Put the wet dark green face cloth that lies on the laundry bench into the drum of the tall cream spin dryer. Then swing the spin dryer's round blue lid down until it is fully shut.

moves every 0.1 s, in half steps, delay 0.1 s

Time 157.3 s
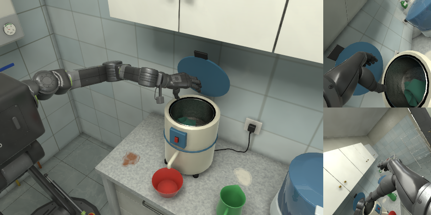C539 R388561357571510570570478432096t515488623i521606624m504606625r487607622l472604602e325617286 L524660477538584539411544491084t515503624i521404625m504404625r488404622l473405607e437654515

L484454496484480471500
L484454496484478471500
L484454496484478471500
L486452496484480471500
L489450497486480471500
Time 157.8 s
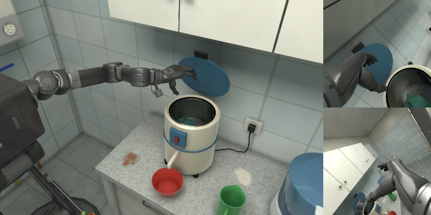C539 R388561357571510570570478432096t515488623i521606624m504606625r487607622l472604602e325617286 L520648476552578535428562468084t515503624i521404625m504404625r488404622l473405607e439656513

L491446498486480471500e517504479
L493442498484480471500
L496440499483480469500
L498440499484480471500
L499440498486478471500
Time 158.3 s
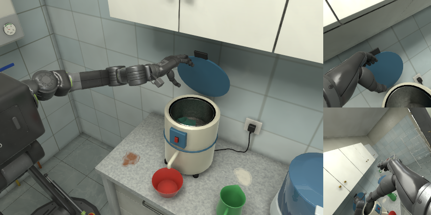C539 R388561357571510570570478432096t515488623i521606624m504606625r487607622l472604602e325617286 L519634476565568534453571448084t515503624i521404625m504404625r488404622l473405607e444658506

L497438497484478471500
L497442497486480471500
L498448499487484475500
L498460499490486480500
L498472499492490486500
